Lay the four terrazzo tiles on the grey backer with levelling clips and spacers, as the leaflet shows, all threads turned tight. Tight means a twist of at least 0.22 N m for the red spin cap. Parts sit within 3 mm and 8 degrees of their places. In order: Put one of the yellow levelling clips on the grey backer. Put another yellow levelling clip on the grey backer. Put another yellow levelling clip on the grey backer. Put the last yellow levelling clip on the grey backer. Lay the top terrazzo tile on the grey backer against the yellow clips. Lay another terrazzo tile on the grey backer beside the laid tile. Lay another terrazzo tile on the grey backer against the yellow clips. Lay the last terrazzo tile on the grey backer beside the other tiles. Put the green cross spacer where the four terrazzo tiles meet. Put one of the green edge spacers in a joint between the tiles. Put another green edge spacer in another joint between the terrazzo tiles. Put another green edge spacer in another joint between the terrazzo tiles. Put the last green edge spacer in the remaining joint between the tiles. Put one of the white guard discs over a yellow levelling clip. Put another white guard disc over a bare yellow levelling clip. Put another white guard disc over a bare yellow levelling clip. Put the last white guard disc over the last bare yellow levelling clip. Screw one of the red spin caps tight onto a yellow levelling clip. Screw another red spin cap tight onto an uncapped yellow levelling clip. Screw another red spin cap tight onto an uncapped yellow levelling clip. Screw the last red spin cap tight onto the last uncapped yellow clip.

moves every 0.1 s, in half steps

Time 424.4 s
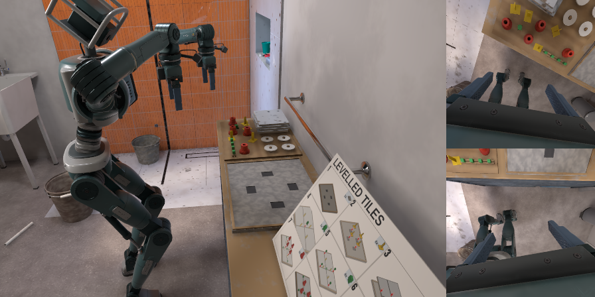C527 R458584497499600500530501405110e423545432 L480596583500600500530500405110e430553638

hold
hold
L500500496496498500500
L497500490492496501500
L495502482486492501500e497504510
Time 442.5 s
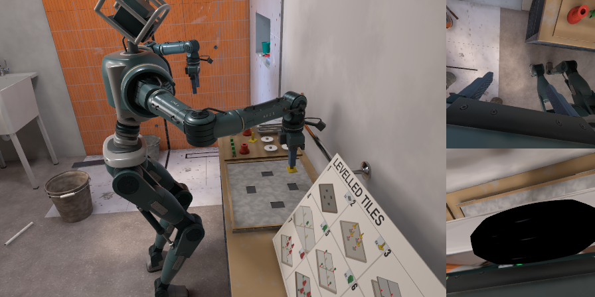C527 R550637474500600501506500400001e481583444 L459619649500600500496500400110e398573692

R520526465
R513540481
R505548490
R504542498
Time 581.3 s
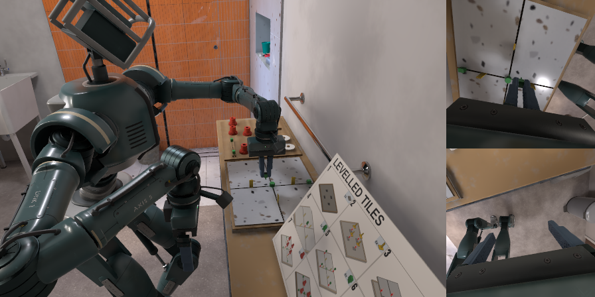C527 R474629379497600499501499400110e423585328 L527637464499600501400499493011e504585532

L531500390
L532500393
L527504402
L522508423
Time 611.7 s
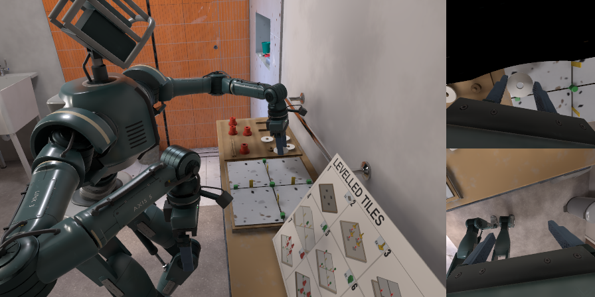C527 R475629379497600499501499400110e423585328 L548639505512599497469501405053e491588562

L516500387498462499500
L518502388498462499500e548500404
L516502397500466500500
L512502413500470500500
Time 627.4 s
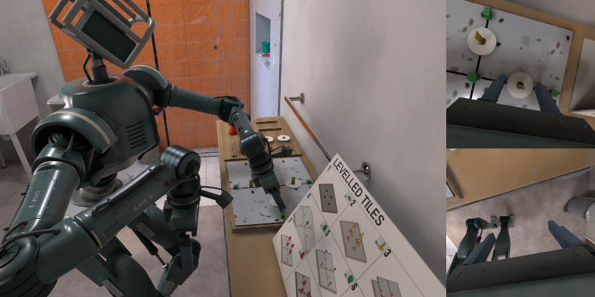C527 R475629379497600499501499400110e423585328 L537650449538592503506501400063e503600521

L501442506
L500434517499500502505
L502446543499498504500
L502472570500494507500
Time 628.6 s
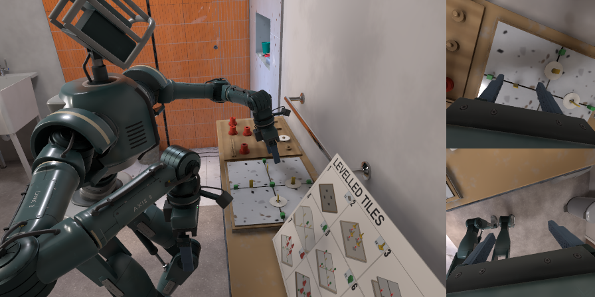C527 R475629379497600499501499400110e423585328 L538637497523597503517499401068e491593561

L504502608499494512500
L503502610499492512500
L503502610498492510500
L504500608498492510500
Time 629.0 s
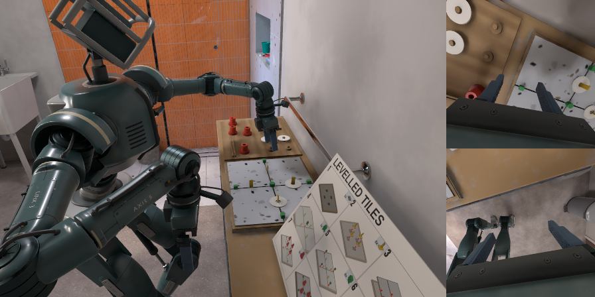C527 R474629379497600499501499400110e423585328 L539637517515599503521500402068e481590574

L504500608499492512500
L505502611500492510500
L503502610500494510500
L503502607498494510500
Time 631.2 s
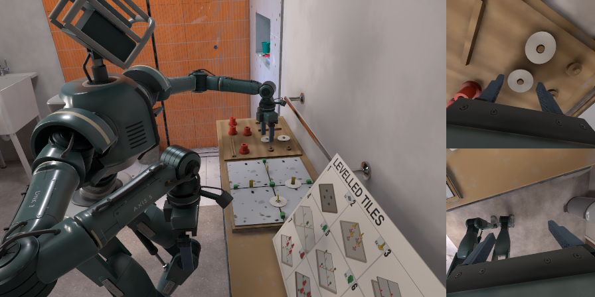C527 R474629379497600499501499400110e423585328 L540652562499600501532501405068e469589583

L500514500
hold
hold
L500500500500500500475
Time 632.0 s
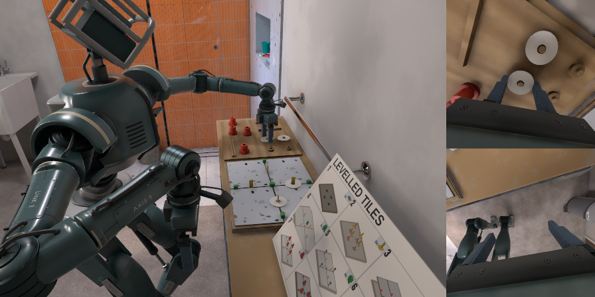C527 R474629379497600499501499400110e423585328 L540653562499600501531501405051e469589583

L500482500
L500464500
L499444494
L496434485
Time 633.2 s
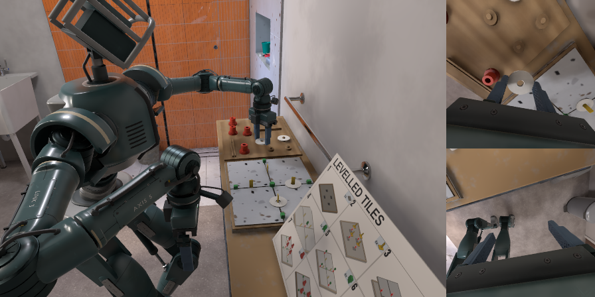C527 R474629379497600499501499400110e423585328 L531638526499600501559501419051e476589578

L472502394500474500500
L472502394499474502500
L470502396499474502500e547514447
L470502396500474500500e546512445
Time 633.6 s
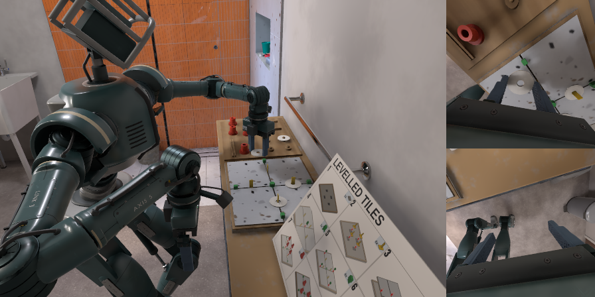C527 R475629379497600499501499400110e423585328 L524639504499600502573502432051e485592568

L472500397500474500500e547512437
L473502396499474502500
L472500397497474500500
L473502403498476499500
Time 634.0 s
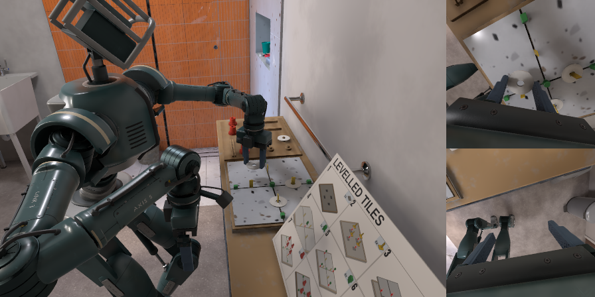C527 R475629379497600499501499400110e423585328 L519639485499600501583501445051e495595554

L478504421500480500500
L484506440500484500500
L490512461
L495518482500496500500
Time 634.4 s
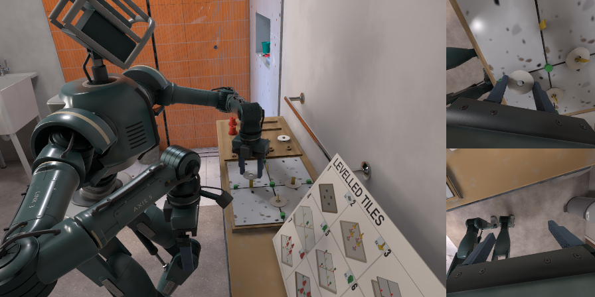C527 R475629379497600499501499400110e423585328 L516640471500600501589501454051e499598543

L499518494
L501512498
L500504500
hold
hold
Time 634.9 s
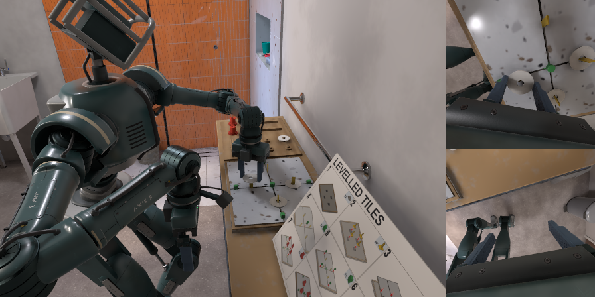C527 R474629379497600499501499400110e423585328 L516643471500600501589501455051e499599542

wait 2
L502502501
L502504501
L500504503
hold
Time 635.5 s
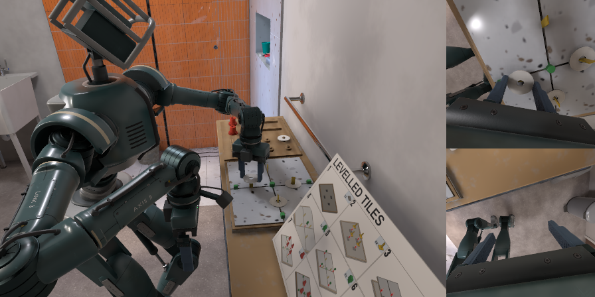C527 R474629379497600499501499400110e423585328 L516643471500600501589501455051e499600542

L500502500
L500506500
L500510500
L500512500
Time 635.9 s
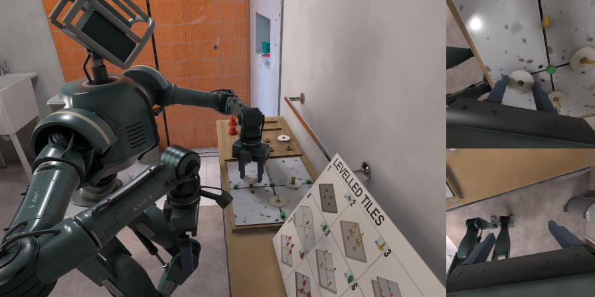C527 R474629379497600499501499400110e423585328 L516644471500600501589501455051e498600542

L500512500
L500512500
L500510500
L500510500
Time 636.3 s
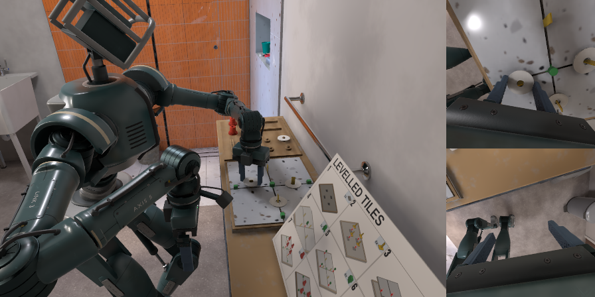C527 R474629379497600499501499400110e423585328 L516647471499600501589501455051e498601542

L500510500
L500512500
L500510500
L500510500
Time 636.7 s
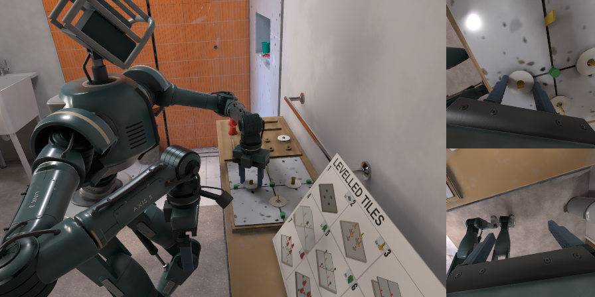C527 R474629379497600499501499400110e423585328 L516649471500600501589501455051e498602543

L500510500
L500512500
L500512500
L500510500
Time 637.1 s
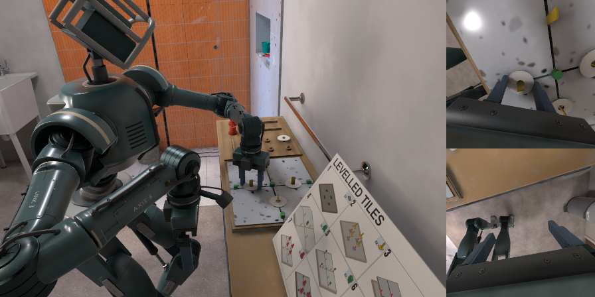C527 R474629379497600499501499400110e423585328 L516651471499600501589501455051e497603543

L500508500
hold
L500500500
hold
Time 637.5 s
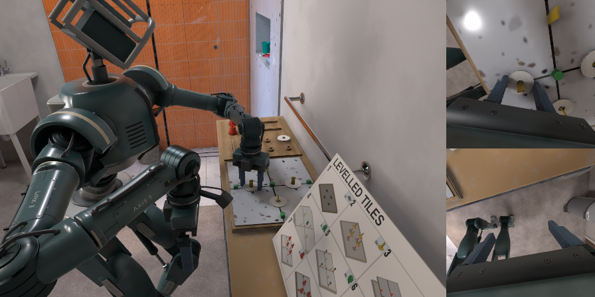C527 R475629379497600499501499400110e423585328 L516652471499600502589501455051e497603543

hold
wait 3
L500500500500500500512
hold
hold
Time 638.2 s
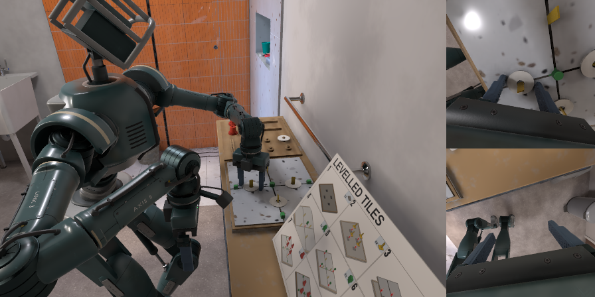C527 R474629379497600499501499400110e423585328 L516652471499600501589501455063e497603543

hold
L500498500
L500482500
L502462501
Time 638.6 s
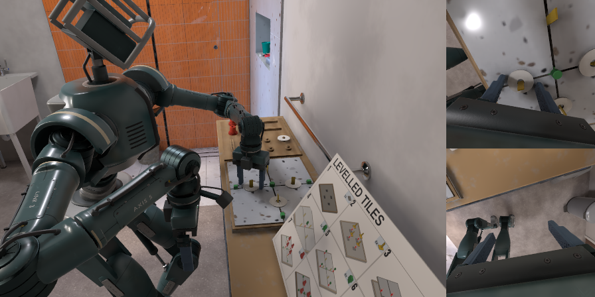C527 R475629379497600499501499400110e423585328 L516649471500600501589501455063e497603543

L503440507
L506432516500502500505
L516446543504506498500
L528470571507512493500
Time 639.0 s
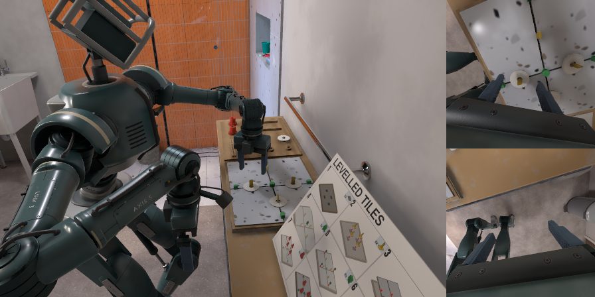C527 R474629379497600499501499400110e423585328 L518638477501600503588501452068e498598545

L538488595509516491500
L542498603511518491500
L544502607511518491500e465474571
L545500610511518491500
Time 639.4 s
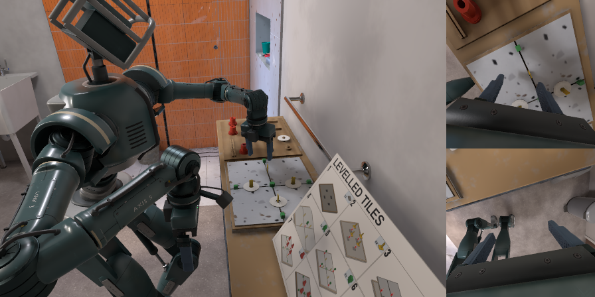C527 R475629379497600499501499400110e423585328 L527637499508599509581499441068e492593559

L543500609511516491500
L544500607511516491500
L544500607510516490500
L546500608510518490500
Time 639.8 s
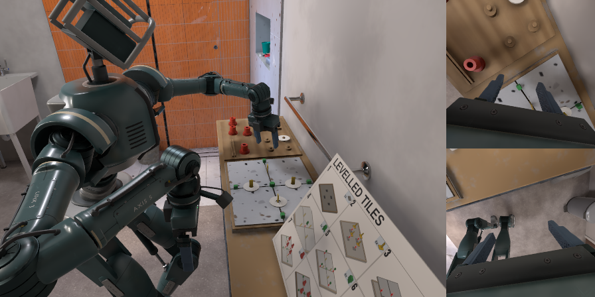C527 R475629379497600499501499400110e423585328 L536637521516598515573498432068e483590571

L543502609511518491500
L543500609511518491500
L544498607511518491500
L544498607511516491500e465480529
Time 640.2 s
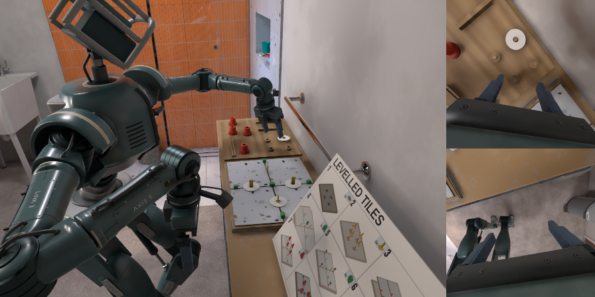C527 R474629379497600499501499400110e423585328 L546637544524595519564500423068e474587579

L542500603510516490500e468484524
L541500595509516491500
L534510573507512493500
L530520548506508495500
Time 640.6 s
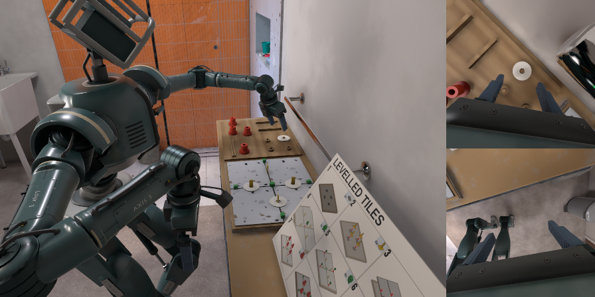C527 R474629379497600499501499400110e423585328 L553638560531593521556501417068e469585583

L529538525
L531554512
L525552503
L517540500
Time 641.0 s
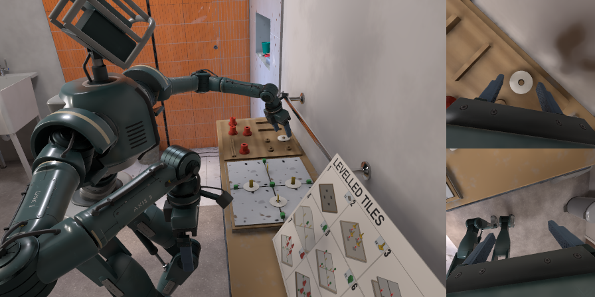C527 R475629379497600499501499400110e423585328 L559648564532592522555501416068e472589581

L510522500
L504512501
hold
hold
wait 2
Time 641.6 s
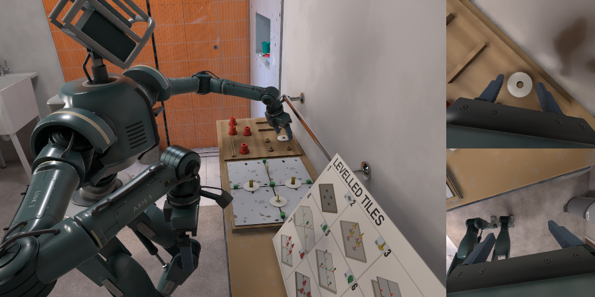C527 R474629379497600499501499400110e423585328 L560651564532592522555501416068e473590580

hold
L501506498
L501510498
L501510498
L500506500
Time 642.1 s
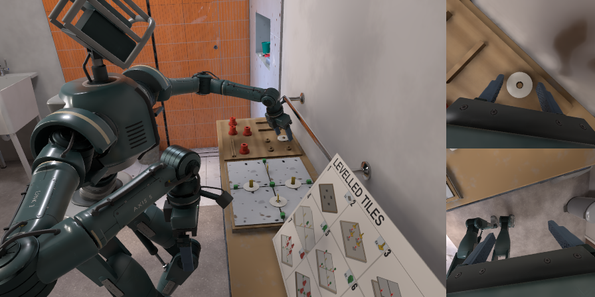C527 R475629379497600499501499400110e423585328 L560652564532592522555501416068e473591579

L500504500
hold
hold
L500500500500500500475
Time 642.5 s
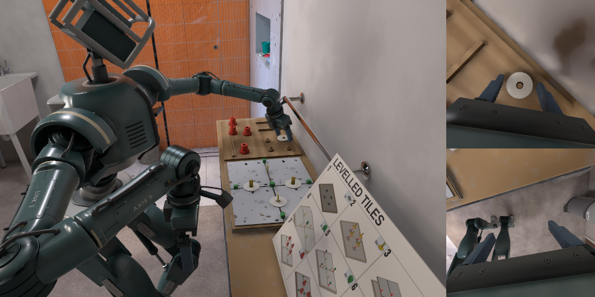C527 R475629379497600499501499400110e423585328 L560653564532592522555501416068e474591579

hold
hold
hold
hold
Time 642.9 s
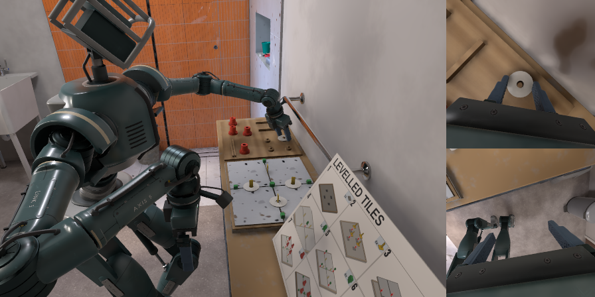C527 R474629379497600499501499400110e423585328 L560653564532592522555501416049e474591579

hold
L500496500500500500493
L495482497500500500504
L489464492
L477442481
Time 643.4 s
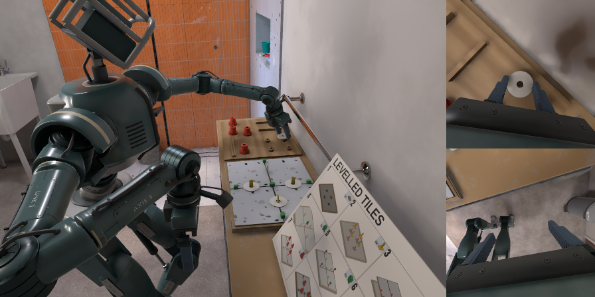C527 R475629379497600499501499400110e423585328 L559649563532592522555501416049e473590580

L465430466500502500500
L461444444500510500500e490478510
L462468419500518500500e497484505
L464488399500524500500
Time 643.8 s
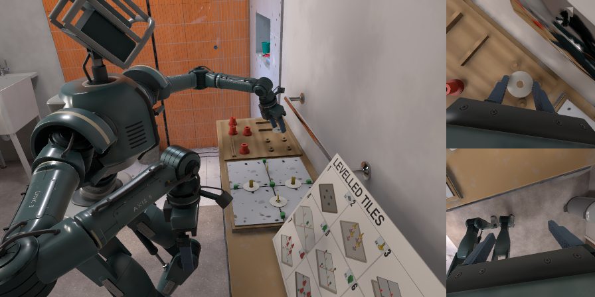C527 R474629379497600499501499400110e423585328 L552638552534592520549501413049e470585582

L465498390499526502500
L467504387499526502500
L466504388499524502500
L466502388500526500500
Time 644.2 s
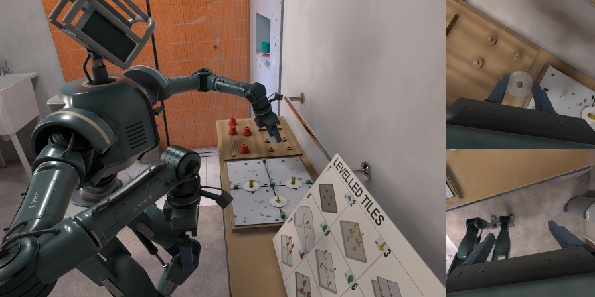C527 R475629379497600499501499400110e423585328 L544638529537592514533501406049e475588579

L465502387500526500500
L465502390500526500500e543512457
L467502391499524502500e545508453
L472502407499522502500
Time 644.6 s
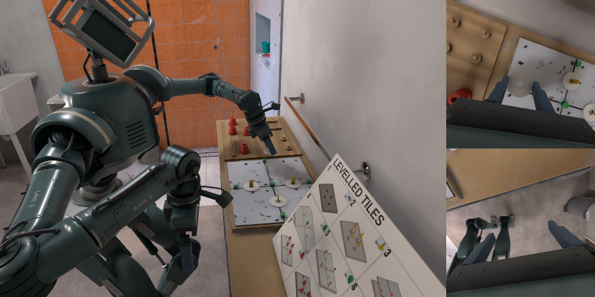C527 R475629379497600499501499400110e423585328 L537638506539592507515501401049e484590570

L477506428500518500500
L485512455500512500500
L492520477
L499518492
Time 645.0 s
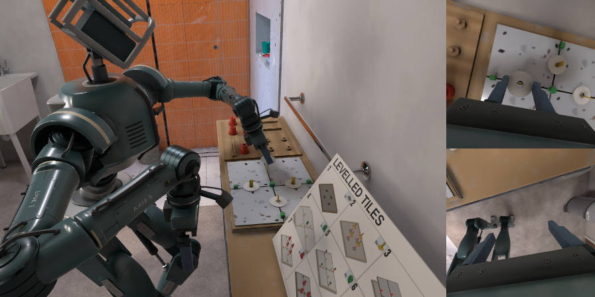C527 R474629379497600499501499400110e423585328 L534639495539592503506501400049e488593564

L501512498
L500506500
hold
hold
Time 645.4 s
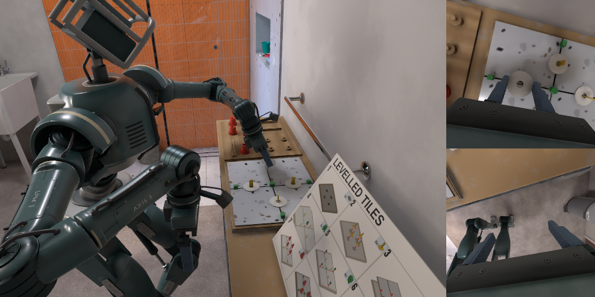C527 R474629379497600499501499400110e423585328 L534642495539592503506501400049e488594564

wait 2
L497502498
L493504495
L493504495
hold
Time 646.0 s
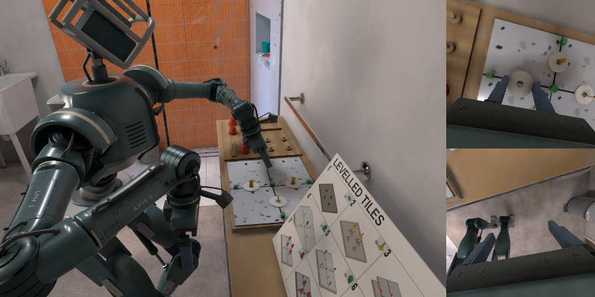C527 R474629379497600499501499400110e423585328 L533642494539592503506501400049e488594564

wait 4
L499500502
L499502502
L500506500
L500510500
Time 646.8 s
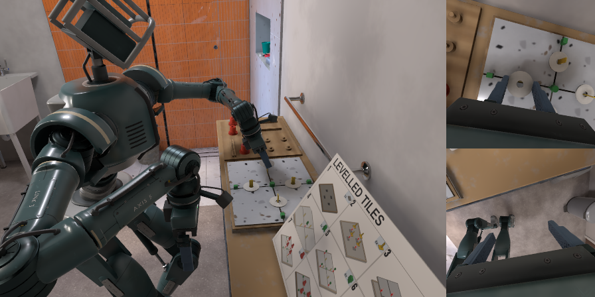C527 R474629379497600499501499400110e423585328 L533643494539592503506501400049e488594564

L500512500
L500510500
L500510500
L500510500
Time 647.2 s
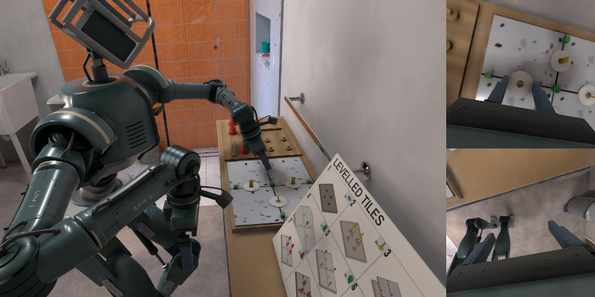C527 R474629379497600499501499400110e423585328 L533645494539592503506501400049e488595564

L500510500
L500510500
L500512500
L500512500
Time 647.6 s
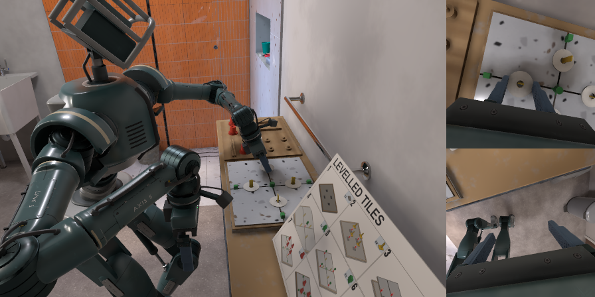C527 R474629379497600499501499400110e423585328 L533647494539592503506501400049e488596564

L500510500
L500510500
L500510500
L500510500
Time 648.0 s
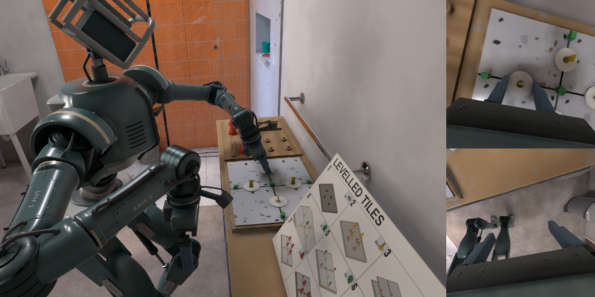C527 R474629379497600499501499400110e423585328 L533650494539592503506501400049e488597564

L499510502
L499508502
hold
hold
hold
